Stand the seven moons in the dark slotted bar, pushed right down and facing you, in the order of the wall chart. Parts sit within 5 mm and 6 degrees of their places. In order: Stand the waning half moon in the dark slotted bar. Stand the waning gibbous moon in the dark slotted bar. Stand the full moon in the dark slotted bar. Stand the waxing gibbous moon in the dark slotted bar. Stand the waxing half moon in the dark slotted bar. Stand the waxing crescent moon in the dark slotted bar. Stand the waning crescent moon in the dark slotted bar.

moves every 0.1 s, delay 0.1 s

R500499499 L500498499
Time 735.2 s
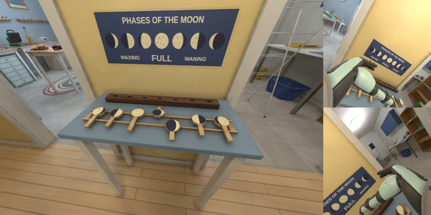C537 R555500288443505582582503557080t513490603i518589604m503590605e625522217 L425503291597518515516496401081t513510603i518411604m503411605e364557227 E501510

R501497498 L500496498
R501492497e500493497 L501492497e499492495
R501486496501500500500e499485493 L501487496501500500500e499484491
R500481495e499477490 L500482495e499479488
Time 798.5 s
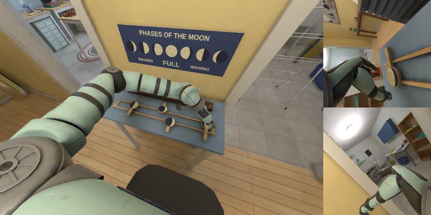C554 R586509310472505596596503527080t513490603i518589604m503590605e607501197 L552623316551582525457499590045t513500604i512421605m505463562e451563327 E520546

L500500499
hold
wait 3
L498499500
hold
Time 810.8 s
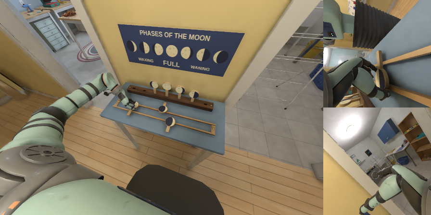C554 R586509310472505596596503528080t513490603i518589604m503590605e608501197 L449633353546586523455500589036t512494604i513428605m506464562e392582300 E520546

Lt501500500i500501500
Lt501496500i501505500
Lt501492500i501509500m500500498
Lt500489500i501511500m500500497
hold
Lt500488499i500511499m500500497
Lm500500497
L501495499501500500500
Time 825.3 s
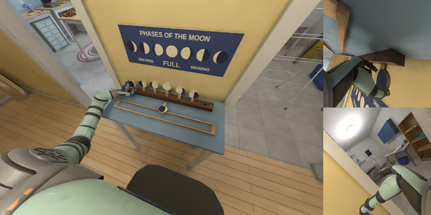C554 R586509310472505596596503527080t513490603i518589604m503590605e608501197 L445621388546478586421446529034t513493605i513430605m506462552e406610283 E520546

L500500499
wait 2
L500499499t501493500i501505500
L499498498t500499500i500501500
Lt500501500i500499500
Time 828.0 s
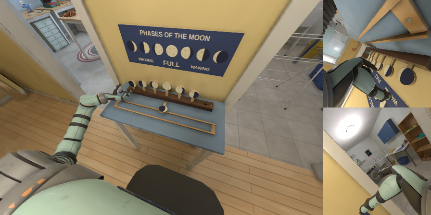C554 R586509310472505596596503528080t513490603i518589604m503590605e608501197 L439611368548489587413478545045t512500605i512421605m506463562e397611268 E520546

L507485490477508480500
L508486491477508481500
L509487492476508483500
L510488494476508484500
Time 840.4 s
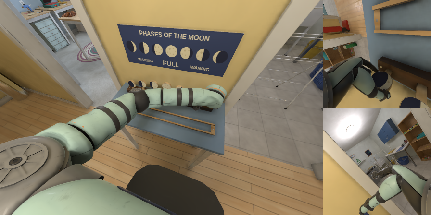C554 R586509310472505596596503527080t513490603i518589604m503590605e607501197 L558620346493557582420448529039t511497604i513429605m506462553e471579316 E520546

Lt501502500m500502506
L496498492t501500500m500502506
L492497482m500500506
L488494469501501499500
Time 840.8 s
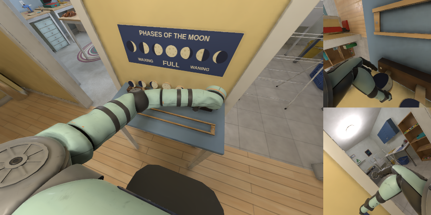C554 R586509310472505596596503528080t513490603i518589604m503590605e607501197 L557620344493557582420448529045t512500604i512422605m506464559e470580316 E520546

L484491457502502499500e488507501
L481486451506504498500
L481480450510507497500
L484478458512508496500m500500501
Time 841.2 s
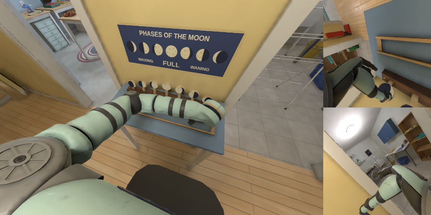C554 R586509310472505596596503528080t513490603i518589604m503590605e607501197 L550615325500551586420449530045t513500604i512422605m506463562e465583317 E520546

L488479469513508495500
L491482481512507496500
L494486490509506497500
L497491495506504498500
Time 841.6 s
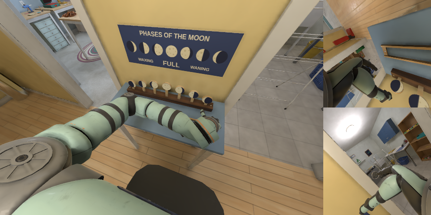C554 R586509310472505596596503528080t513490603i518589604m503590605e607501197 L546607314514535593420449531045t513500604i513422605m506463563e461585317 E520546

hold
hold
hold
hold
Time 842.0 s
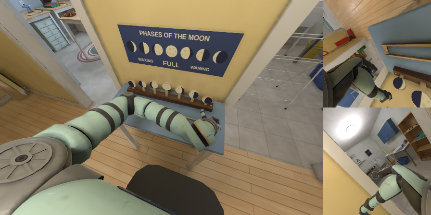C554 R586509310472505596596503527080t513490603i518589604m503590605e607501197 L546605313516531594420449531045t513500604i512422605m506463563e461585318 E520546

hold
hold
hold
hold
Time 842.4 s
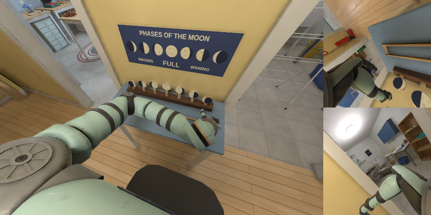C554 R586509310472505596596503527080t513490603i518589604m503590605e607501197 L546605313516531594420449531045t513500604i513422605m506463563e461585318 E520546

hold
hold
hold
hold
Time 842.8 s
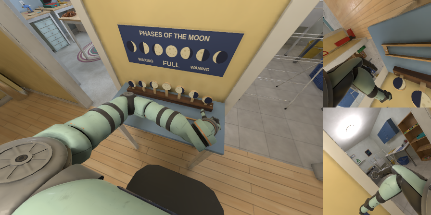C554 R586509310472505596596503527080t513490603i518589604m503590605e607501197 L546605313516531594420449531045t513500604i513422605m506463563e461585318 E520546

done
